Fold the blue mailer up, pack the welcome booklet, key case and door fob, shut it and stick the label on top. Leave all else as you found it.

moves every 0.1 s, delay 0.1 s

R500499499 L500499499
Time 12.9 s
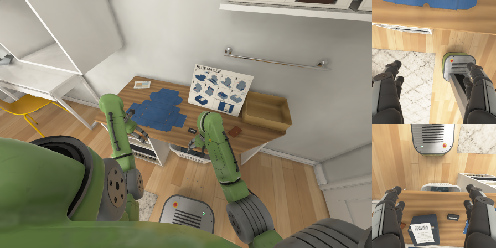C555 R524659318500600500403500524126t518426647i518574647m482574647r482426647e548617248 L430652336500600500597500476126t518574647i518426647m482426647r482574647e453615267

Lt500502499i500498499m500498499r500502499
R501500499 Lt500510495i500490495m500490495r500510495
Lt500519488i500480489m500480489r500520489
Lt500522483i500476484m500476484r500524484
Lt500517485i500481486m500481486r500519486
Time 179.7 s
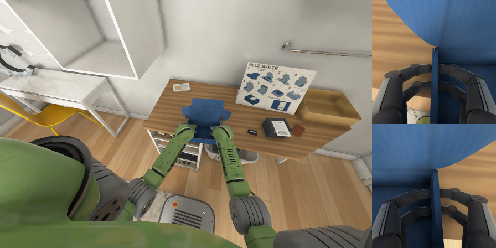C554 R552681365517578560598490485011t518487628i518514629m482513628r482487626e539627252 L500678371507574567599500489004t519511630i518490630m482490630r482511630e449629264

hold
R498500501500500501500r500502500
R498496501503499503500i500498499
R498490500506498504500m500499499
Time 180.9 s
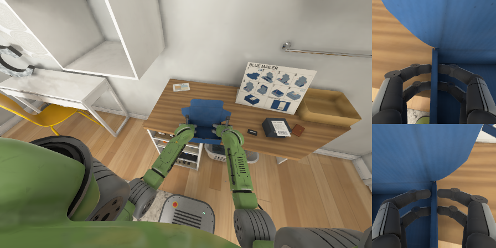C554 R552671365502567575599506491010t518487628i518513628m482513627r482488626e541628244 L500678371508574567599500489004t519511630i518490630m482490630r482511630e449629264

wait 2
Rr500502499
R496502499
hold
R497502500
hold
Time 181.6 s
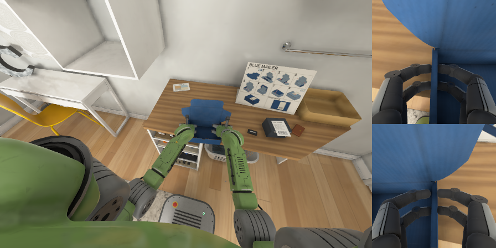C554 R552671365502567574599506491010t518487628i518513628m482513627r482489626e541628243 L500678371508574567599500489004t519511630i518490630m482490630r482511630e449629264

hold
R497503499m500500501
R496503499t500498500i500502501m500501501r500499499
Rt500494501i500506501m500506502r500494501
Rt500493502i500507502m500508502r500491503
Rm500507502r500492504
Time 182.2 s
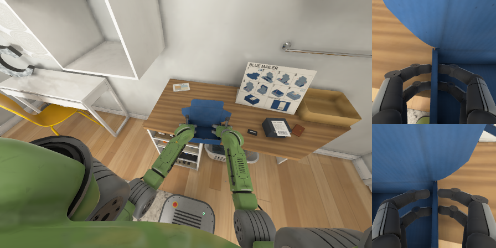C554 R552672365502567574599506491017t518483629i518516629m482516629r482486626e541628243 L500678371507574567599500489004t519511630i518490630m482490630r482511630e449629264

Rm500503501r500495503
Ri500502501m500501501r500498502
R497500499r500499501
R497490495
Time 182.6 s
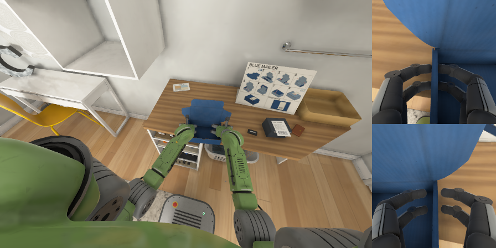C554 R552672365502567574599506491025t518479630i518520630m482521630r482480630e541628243 L500678371507574567599500489004t519511630i518490630m482490630r482511630e449629264

R497479490
R500471486
R502468483498501500500
R500470478492504499500
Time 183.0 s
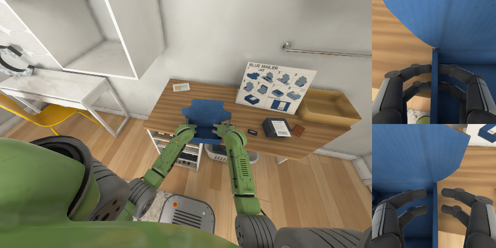C554 R553661360503567574599506491025t518479630i518521630m482521631r482479630e541624238 L500678371507574567599500489004t519511630i518490630m482490630r482511630e449629264

R496473473486507499500 L499502501
R494474471483509498500 L505502506499501500500
R493475473483509498500 L512502512499502500500
R495485484488506499500 L516502514500503499500
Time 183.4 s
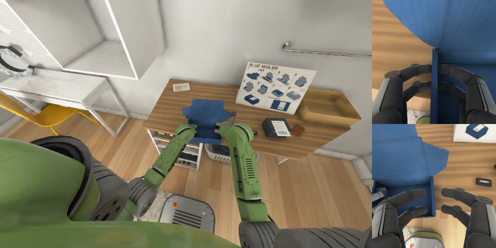C554 R553649348511579561598502480025t518479630i518521630m482521631r482479630e541617238 L502678373508574567599500488004t519511630i518490630m482490630r482511630e451629268

L517502513500503499500
R498502500 L517501513499503500500
L517500513499503500500
L516501513500503499500
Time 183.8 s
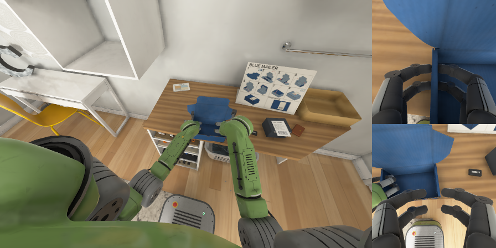C554 R552646344513583555597500476025t518479630i518521630m482521631r482479630e540617239 L511678378510574566599501484004t519511630i518490630m482490630r482511630e456628274

L516501513500503499500
L516501513500503500500
L516501513500503500500
L516501513500503499500
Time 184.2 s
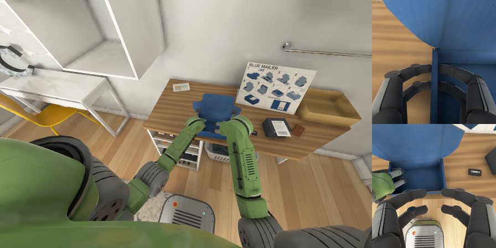C554 R552646344513583555597500476025t518479630i518521630m482521631r482479630e540617239 L519678385513574566598501480004t519511630i518490630m482490630r482511630e461627282

L514501512499503499500t500491494i500515490m500515490r500484490
L508501507t500497498i500506497m500506497r500494497
Lt500501500i500500501m500500501r500500501
Lt500501500i500499500m500499500r500501500
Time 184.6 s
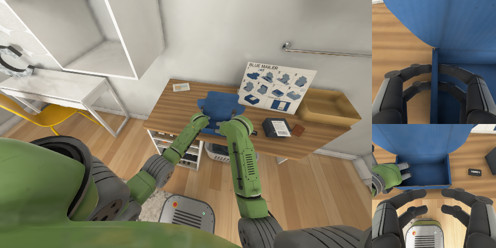C554 R552646344513583555597500476025t518479630i518521630m482521631r482479630e540617239 L524678389515574565597500477005t519511630i518490630m482490630r482511630e464626286

Lt500502500i500498500m500498500r500502500
L497501500500501500500t500502499i500498499m500498499r500502499
Lt500506500i500494500m500494500r500505500
Lt500508500i500491500m500491500r500508500
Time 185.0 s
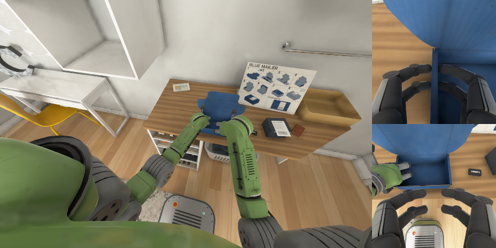C554 R552646344513583555597500476025t518479630i518521630m482521631r482479630e540617239 L524678389516574566597500477010t519514630i518487630m482487630r482513630e464626286

hold
Lt499503500
hold
hold
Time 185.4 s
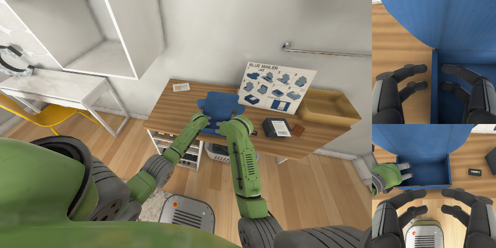C554 R552646344513583555597500476025t518479630i518521630m482521631r482479630e540617239 L524678389516574566597500477026t518521630i518479631m482479630r482521631e464626286

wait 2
L498500499
L497489495
L495477490
L494472488
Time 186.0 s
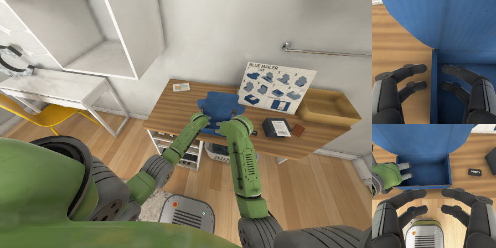C554 R552646344513583554597500476025t518479630i518521630m482521631r482479630e540617239 L524674387516574566597500477026t518521630i518479631m482479630r482521631e462625283

L493472488
L489469488
L484469491498500500500
L473480502489500503500
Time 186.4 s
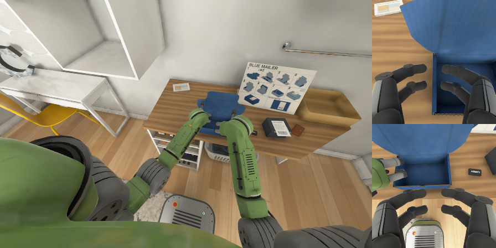C554 R552646344513583555597500476025t518479630i518521630m482521631r482479630e540617239 L521660382516574566597500476026t518521630i518479631m482479630r482521631e459622279

L464492514480500505500
L458497520478500505500
L455498520481500505500
L453499516486500504500
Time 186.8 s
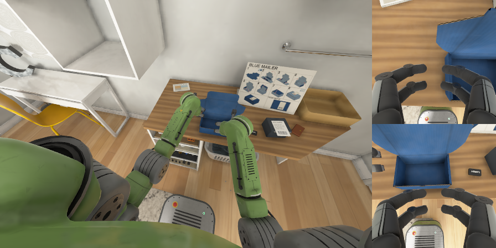C554 R552646344513583555597500476025t518479630i518521630m482521631r482479630e540617239 L506656387511589545597500477026t518521630i518479631m482479630r482521631e459613293

L452499513491500502500
L452500512493500502500
L452501512494500502500
L453502513494500502500
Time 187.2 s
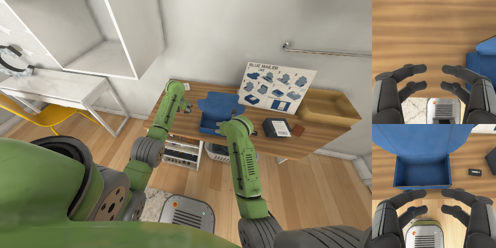C554 R552646344513583555597500476025t518479630i518521630m482521631r482479630e541617239 L486655392508594532597500476026t518521630i518479631m482479630r482521631e454609301

L454502514494500502500
L454501514494500501500
L453501514494500501500
Re502500494 L454501514494500502500e499488519
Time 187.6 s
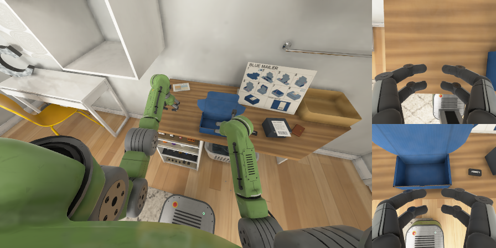C554 R552646344513583554597500476025t518479630i518521630m482521631r482479630e540617238 L466656397507597524597499476026t518521630i518479631m482479630r482521631e447604309

L457501513495500502500
L473501508497500501500
L490501503499500501500
L499501501
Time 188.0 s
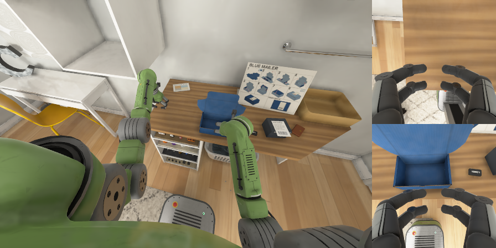C554 R553647344513583554597500476025t518479630i518521630m482521631r482479630e541617238 L452656401505598517597499476026t518521630i518479631m482479630r482521631e443602315

hold
hold
hold
R497501502 L499502502
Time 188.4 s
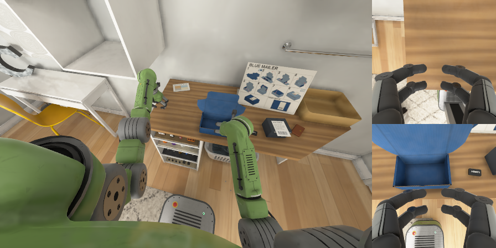C554 R552647344513583555597500476025t518479630i518521630m482521631r482479630e541617238 L452656401504598518597500476026t518521630i518479631m482479630r482521631e443602315

L500502503
hold
hold
hold
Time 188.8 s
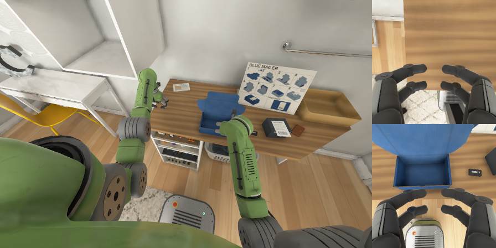C554 R552646344513583554597500476025t518479630i518521630m482521631r482479630e541617238 L452656402504598518597500476026t518521630i518479631m482479630r482521631e443602315

B503501496
B510506486
B521511471
B532516456
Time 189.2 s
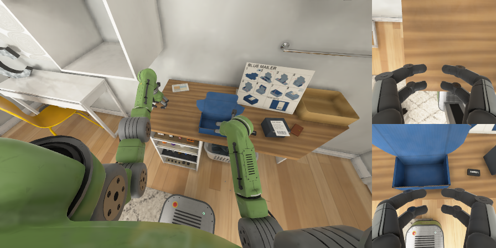C554 R552646345513583555597500476025t518479630i518521630m482521631r482479630e540617242 L452655403504598518597500476026t518521630i518479631m482479630r482521631e444602320

B541520445
B548526435
B552531426
L503490484 B555533420
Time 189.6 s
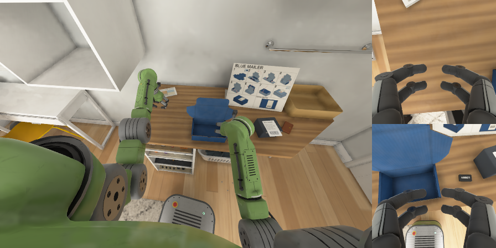C556 R555648338513584553597499476025t518479630i518521630m482521631r482479630e543617226 L454659395505599516597499476026t518521630i518479631m482479630r482521631e449603306

B549527430
B540518446
R514500481501501501500 B530512458
L511490481 B520505472
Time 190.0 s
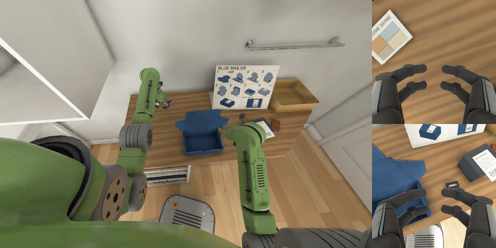C557 R563646330514584553597499476025t518479630i518521630m482521631r482479630e554615213 L463657388505599516597499476026t518521630i518479631m482479630r482521631e460602292

R502498485 B509499487
R494498486e501506526 L494493486
R491495488502500499500e500507527 L493494485
R494494488e500507526 L496497484e504494522
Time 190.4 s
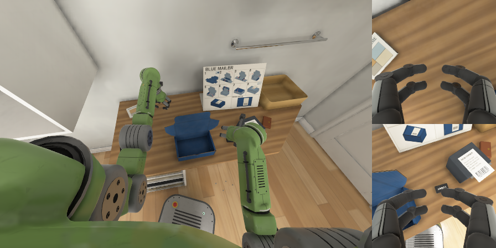C557 R561646331514584553597500476025t518479630i518521630m482521631r482479630e549616214 L460655388504599516597500476026t518521630i518479631m482479630r482521631e454602292

R498497490502500500500 L499499487
R501500493
R501499494 L502498491
hold
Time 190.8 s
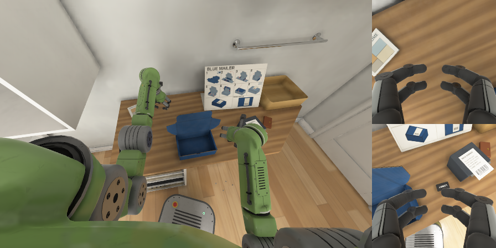C557 R561645330514583554597500476025t518479630i518521630m482521631r482479630e550616214 L461655387504599516597500476026t518521630i518479631m482479630r482521631e455602291

L499497490
hold
L499498490
R499497494 Lt500507505i500493505m500493505r500507505
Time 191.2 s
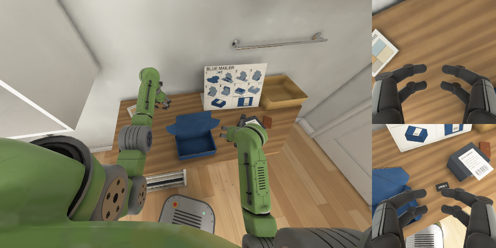C557 R561645330514583554597500476025t518479630i518521630m482521631r482479630e550616214 L461655387504599516597500476026t518521630i518479631m482479630r482521631e455602291

Lt500530512i500470513m500470513r500530513
Lt500559506i500440508m500440508r500560508
Lt500564494i500431493m500431493r500570493
Lt500548485m500451487r500549486
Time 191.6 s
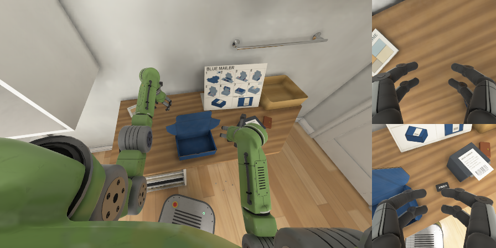C557 R561645330514583554597500476025t518479630i518521630m482521631r482479630e550616214 L461655387504599516597500476113t518566642i518436644m482436644r482564644e455602291

Li500474486m500474487r500526486
Lt500509494
hold
L498498491t500498502i500502501m500501501r500498501
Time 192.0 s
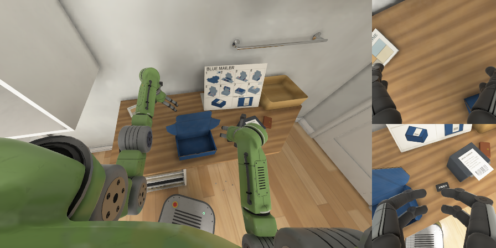C557 R561645330514583554597500476025t518479630i518521630m482521631r482479630e550616214 L461655387504599516597500476126t518600627i518401631m482399629r482602629e455602291

L483500497504494501500t500495504i500506503m500505503r500494503
L464503505508486502500r500494504
L453505509510482503500t500496504m500505503r500495503
L451505511510482504500t500498502i500502502m500501501
